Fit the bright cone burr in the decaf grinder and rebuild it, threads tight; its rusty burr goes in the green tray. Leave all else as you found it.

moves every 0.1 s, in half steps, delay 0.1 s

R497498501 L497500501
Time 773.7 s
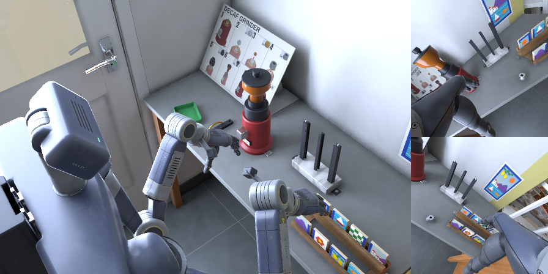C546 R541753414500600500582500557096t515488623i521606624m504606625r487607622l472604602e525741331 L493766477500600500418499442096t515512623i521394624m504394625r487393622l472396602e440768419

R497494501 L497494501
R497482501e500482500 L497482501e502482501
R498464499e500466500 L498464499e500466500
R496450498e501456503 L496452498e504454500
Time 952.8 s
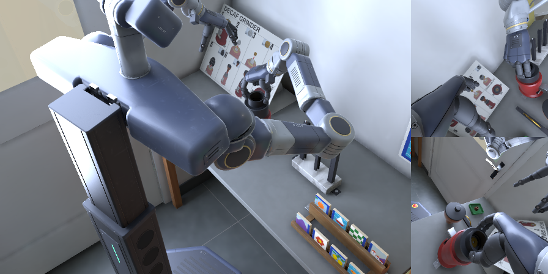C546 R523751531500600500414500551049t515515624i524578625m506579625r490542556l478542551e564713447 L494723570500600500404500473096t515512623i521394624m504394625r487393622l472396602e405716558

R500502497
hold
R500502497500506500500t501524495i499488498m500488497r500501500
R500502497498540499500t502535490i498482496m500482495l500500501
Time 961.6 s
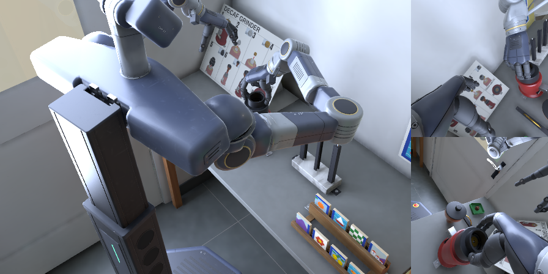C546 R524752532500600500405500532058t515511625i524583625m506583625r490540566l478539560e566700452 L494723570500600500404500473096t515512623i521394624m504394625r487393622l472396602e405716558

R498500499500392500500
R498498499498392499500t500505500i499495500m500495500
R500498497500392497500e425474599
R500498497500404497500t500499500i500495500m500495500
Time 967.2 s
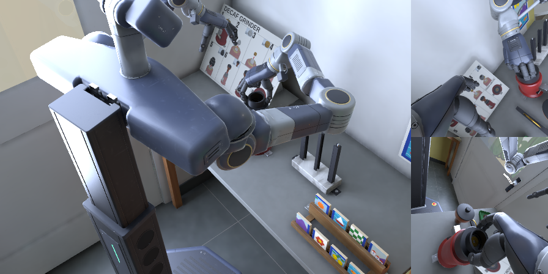C546 R524752532499600500400499491058t515510625i524583625m506583625r490540566l479539559e562698460 L494723570500600500404500473096t515512623i521394624m504394625r487393622l472396602e405717558

R498498499500390497500t500505500i500495500m500495500e425476602
R498498499500394497500i500495500m500495500
R500496497500428497500t500499500i500495500m500495500
R500496497500470497500t500510499m500496499r500500499
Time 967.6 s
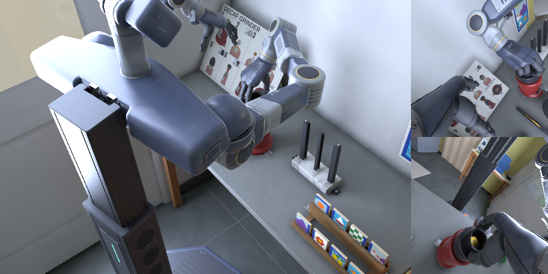C546 R523752532500600500424499435052t516511625i524578626m506578626r490540566l479539559e548695477 L494723570500600500404500473096t515512623i521394624m504394625r487393622l472396602e406717558

Rt500525495i499490498m500491497r500500497l500500498
Rt502538490i498483497m499485495
Rt502537490i498482496m499484495r500500497l501500497
Rt503538489i498479496m500481495r500500497
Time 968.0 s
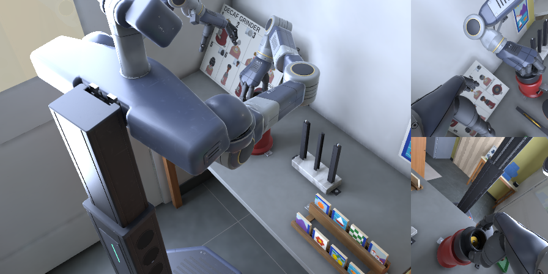C546 R523752532500600500425500434048t515515624i524578625m505578625r490540563l479539557e547694478 L494723570500600500404500473096t515512623i521394624m504394625r487393622l472396602e406717558

Rr500500497l501501498
R499496494r500500497l501501498
Rr500500497l500500498
Rl500500498
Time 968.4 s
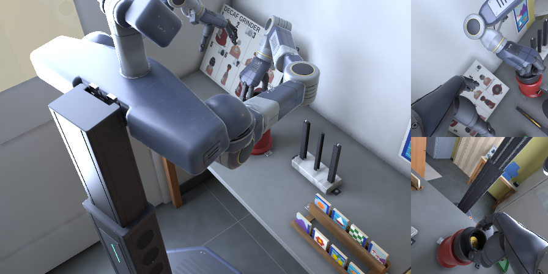C546 R523752532501600500425500434048t515515625i524577625m506577625r490540559l479540553e548694478 L494723570500600500404500473096t515512623i521394624m504394625r487393622l472396602e405717558

Rr500501498l500500498
hold
R501496496500516500500
R501496496500560500500r499501499l500501499e541506459
R501498496503596500500
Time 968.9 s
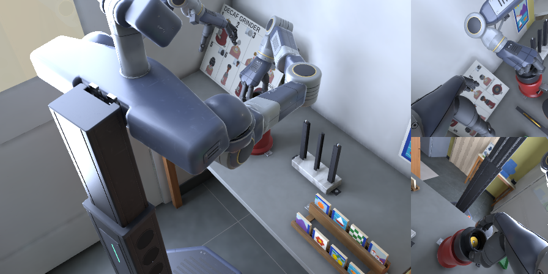C546 R523752532501600499413500450048t515515624i525577625m507577625r490541557l479541552e552695474 L494724570500600500404500473096t515512623i521394624m504394625r487393622l472396602e405717558

R501498496503608500500e571520406
R501496496502612501500r500501499l500501499e564512402
R501496496500612500500
R500496497500608500500e543492409
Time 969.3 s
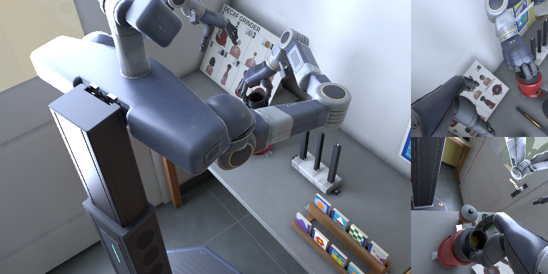C546 R523752532501600499404501529048t513515624i525577625m506578626r490542556l478542551e566698453 L494723570500600500404500473096t515512623i521394624m504394625r487393622l472396602e405717558

R500496497502596501500t506538489m499481494r500501499e531474430
R498496496503586500500e522446451
R498496496501576498500
R498496496501566498500e504428488
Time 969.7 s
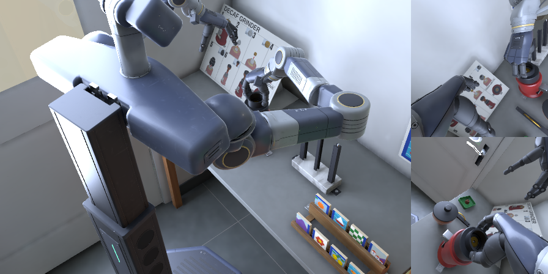C546 R524752532500600499442501582048t514515624i525577626m506578625r490543556l478542551e571688442 L494723570500600500404500473096t515512623i521394624m504394625r487393622l472396602e405716558

R498496496500560500500t507538489
R498496496500558500500e485420521
R498496496500556500500
R497496495501556498500
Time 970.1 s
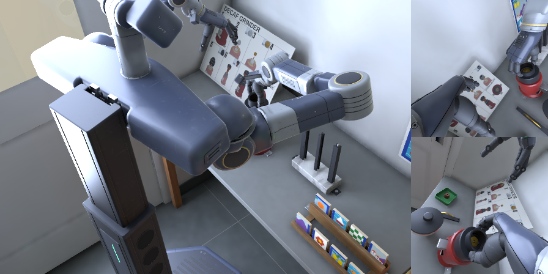C546 R524752532499600499482501598048t516515625i524578626m506577625r490543556l478542551e569673444 L494723570500600500404500473096t515512623i521394624m504394625r487393622l472396602e405716558

R497496495501558498500e487488528
R495496496498562499500
R495496496498576499500e481512552
R495496496501594498500e471518571
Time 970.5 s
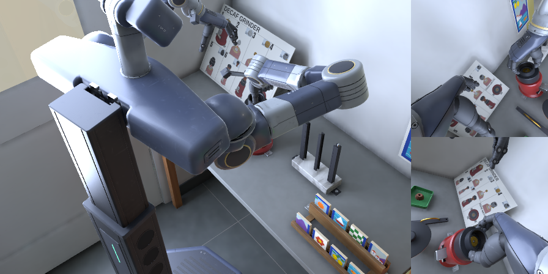C546 R524752532499600499539501592048t516515625i525578626m506577625r490543556l478542551e566673452 L494724570500600500404500473096t515512623i521394624m504394625r487393622l472396602e405717558

R497496497501606498500e454516589
R496494499498610499500
R496494499498612499500e437528591
R496494499500608497500t502533491i497482496m500484495
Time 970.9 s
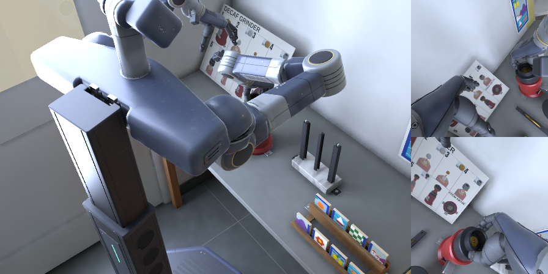C546 R524752531499600500590501543048t517515625i524578626m506577625r490543556l478542551e556678470 L494723570500600500404500473096t515512623i521394624m504394625r487393622l472396602e406717558

R497494497500576497500t501514498i499492499m500493499
R498494499498534499500t500499500i500501500m500501500e480510522
R498496499500500500500t501498500i501502500m500502500
R497498497500476500500t501497500i500503500m500502500
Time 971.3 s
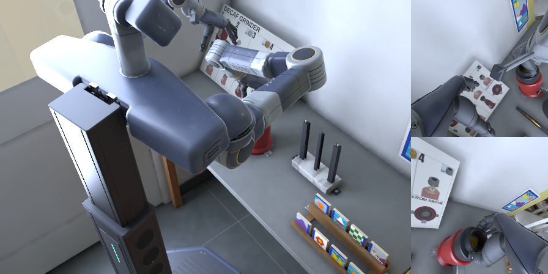C546 R523752532499600500599500515053t517513625i525581626m505580626r490543556l478542551e550681476 L494723570500600500404500473096t515512623i521394624m504394625r487393622l472396602e405716558

R500498497500444500500t501497500i500503500m500503500e529482467
R501498498500412500500t499495500i500505500m500505500r500499504l500498503e547470442
R500500497500396500500t499498500i500503500m501504499l500499503
R501500496500392500500t499500500i499500500m501500500r500498507l501498506e558480413
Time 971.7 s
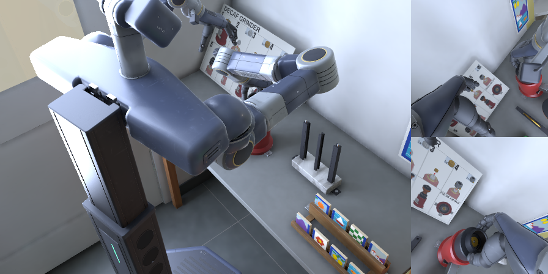C546 R523752532500600500577501564061t516509625i525585626m506585626r490542559l478541553e559676465 L494724570500600500404500473096t515512623i521394624m504394625r487393622l472396602e406717558

R501498496500396500500i499498500m501498500l501500503e545476416
R501498496502402501500t499501500m500498500r500501503l500500503
R498500496502414501500t499501500r500500502l500500502e522476441
R501498498502430501500r500500502
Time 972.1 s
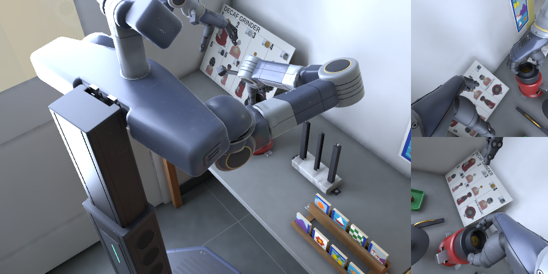C546 R523752531500600499508501600058t515510625i524583626m506583626r490541564l478540558e566671449 L494723570500600500404500473096t515512623i521394624m504394625r487393622l472396602e406717558

R500498500499442502500r500499502e504478480
R500500500499448502500l500500501
R500498500502448501500
R501498498502446501500r500500501e520560475
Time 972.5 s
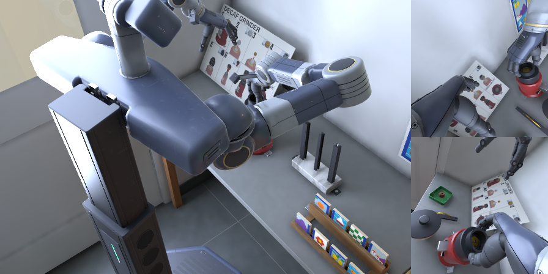C546 R523752532500600499469501595058t515510625i524583626m506583625r490541565l478540559e568670445 L494723570500600500404500473096t515512623i521394624m504394625r487393622l472396602e405717558

R501498498503446500500l501499501e519594479
R500500497500444500500e513610484
R498500496500436500500e498612506
R500500497500420500500
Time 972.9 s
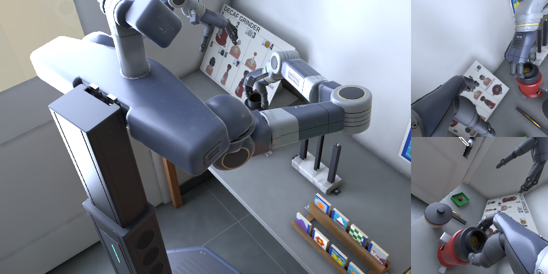C546 R524752532500600499436501576058t515510625i524583626m506583625r490540566l479539560e570691442 L494723570500600500404500473096t515512623i521394624m504394625r487393622l472396602e406717558

R500500497500408500500
R498500499501398498500
R498500499501392498500e456502593
R497498497500390500500
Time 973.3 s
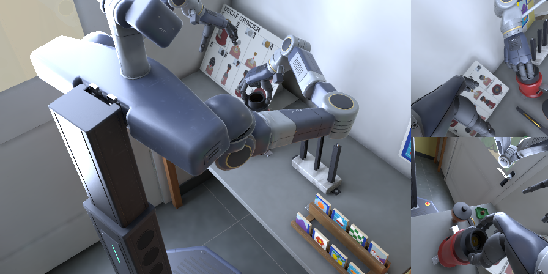C546 R524752532500600500400500503058t515510625i524583626m506583625r490540566l479539560e564699457 L494724570500600500404500473096t515512623i521394624m504394625r487393622l472396602e406717558

R498496499498392499500t500504500i500496500m500495500e432480607
R498498499500392497500
R498498499500404497500t500499500i500496500m500495500e426476582
R500498497500444497500i500495500m500499500
